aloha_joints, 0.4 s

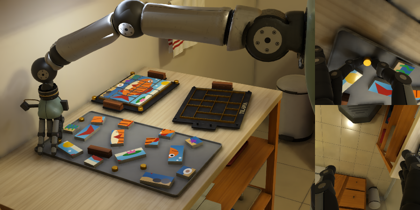R joints 129 0 -110 107 -59 32 109, 404 72 1057, 0 0 -100, 0 100 0, 126, tips 0 -75 145, 23 74 147, 0 74 147, -23 74 147. L joints -6 100 -65 45 -31 52 -105, 130 885 873, 1 -1 -100, 100 10 0, 14, tips 0 17 145, 23 -91 139, 0 -16 147, -23 -95 136. Torso joints 737. Base. Camera -1057 202 1632, 86 25 -45, 25 -97 -6
[-0.102, 1.744, -1.130, 0.780, -0.545, 0.910, -1.839, 0.11, 0.000, 0.017, 0.145, 0.023, -0.091, 0.139, 0.000, -0.016, 0.147, -0.023, -0.095, 0.136, 2.253, -0.001, -1.912, 1.871, -1.033, 0.553, 1.906, 1.00, 0.000, -0.075, 0.145, 0.023, 0.074, 0.147, 0.000, 0.074, 0.147, -0.023, 0.074, 0.147, 0.737, 0.000, 0.000, 0.000]

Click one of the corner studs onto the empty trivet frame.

[-0.041, 1.787, -1.183, 0.823, -0.555, 0.911, -1.840, 0.00, 0.000, 0.014, 0.144, 0.023, -0.095, 0.135, 0.000, -0.010, 0.145, -0.023, -0.096, 0.135, 2.253, 0.000, -1.912, 1.873, -1.033, 0.552, 1.906, 1.00, 0.000, -0.075, 0.145, 0.023, 0.074, 0.147, 0.000, 0.074, 0.147, -0.023, 0.074, 0.147, 0.737, 0.000, 0.000, 0.000]
